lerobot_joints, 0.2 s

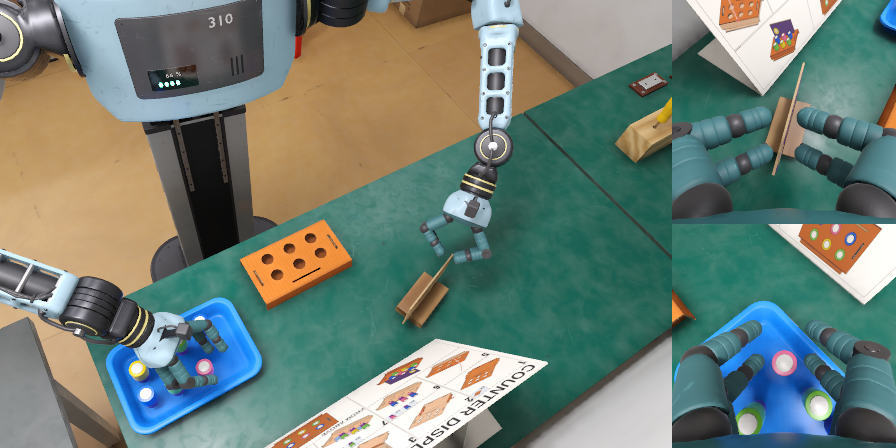R joints 46 60 -84 112 57 -26 89, 437 -110 81, 36 58 -73, 85 -53 0, 38, tips 19 -27 131, 19 27 131, -19 28 131, -19 -28 131. L joints 84 95 -122 110 -39 21 -173, 421 340 129, 53 -53 -67, -71 -70 0, 18, tips 18 17 109, 19 -17 109, -19 -17 109, -19 17 109. Torso joints 767. Base. Camera 749 -89 974, -47 27 -84, 37 92 9
{"right_j1.pos": 45.7, "right_j2.pos": 60.3, "right_j3.pos": -84.1, "right_j4.pos": 112.4, "right_j5.pos": 57.1, "right_j6.pos": -25.9, "right_j7.pos": 88.6, "right_grip.pos": 34, "right_thumb_x.pos": 18.6, "right_thumb_y.pos": -27.0, "right_thumb_z.pos": 130.9, "right_index_x.pos": 18.6, "right_index_y.pos": 27.2, "right_index_z.pos": 130.9, "right_middle_x.pos": -18.6, "right_middle_y.pos": 27.9, "right_middle_z.pos": 131.2, "right_ring_x.pos": -18.6, "right_ring_y.pos": -27.9, "right_ring_z.pos": 131.1, "left_j1.pos": 83.7, "left_j2.pos": 95.4, "left_j3.pos": -122.3, "left_j4.pos": 110.4, "left_j5.pos": -38.6, "left_j6.pos": 20.5, "left_j7.pos": -172.6, "left_grip.pos": 16, "left_thumb_x.pos": 18.3, "left_thumb_y.pos": 17.0, "left_thumb_z.pos": 108.8, "left_index_x.pos": 18.6, "left_index_y.pos": -16.9, "left_index_z.pos": 108.8, "left_middle_x.pos": -18.6, "left_middle_y.pos": -17.2, "left_middle_z.pos": 109.1, "left_ring_x.pos": -18.6, "left_ring_y.pos": 17.2, "left_ring_z.pos": 109.0, "t1.pos": 767.3, "forward.pos": 0.0, "left.pos": 0.0, "turn_left.pos": 0.0}

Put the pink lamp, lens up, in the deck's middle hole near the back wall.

{"right_j1.pos": 44.1, "right_j2.pos": 58.9, "right_j3.pos": -84.7, "right_j4.pos": 109.5, "right_j5.pos": 56.1, "right_j6.pos": -23.9, "right_j7.pos": 87.7, "right_grip.pos": 19, "right_thumb_x.pos": 18.6, "right_thumb_y.pos": -19.6, "right_thumb_z.pos": 130.8, "right_index_x.pos": 18.6, "right_index_y.pos": 19.5, "right_index_z.pos": 130.9, "right_middle_x.pos": -18.6, "right_middle_y.pos": 20.1, "right_middle_z.pos": 131.2, "right_ring_x.pos": -18.6, "right_ring_y.pos": -20.1, "right_ring_z.pos": 131.0, "left_j1.pos": 83.7, "left_j2.pos": 95.4, "left_j3.pos": -122.3, "left_j4.pos": 110.4, "left_j5.pos": -38.6, "left_j6.pos": 20.5, "left_j7.pos": -172.6, "left_grip.pos": 16, "left_thumb_x.pos": 18.3, "left_thumb_y.pos": 17.3, "left_thumb_z.pos": 108.6, "left_index_x.pos": 18.6, "left_index_y.pos": -17.0, "left_index_z.pos": 108.7, "left_middle_x.pos": -18.6, "left_middle_y.pos": -18.0, "left_middle_z.pos": 109.9, "left_ring_x.pos": -18.6, "left_ring_y.pos": 17.5, "left_ring_z.pos": 109.1, "t1.pos": 767.3, "forward.pos": 0.0, "left.pos": 0.1, "turn_left.pos": 0.0}
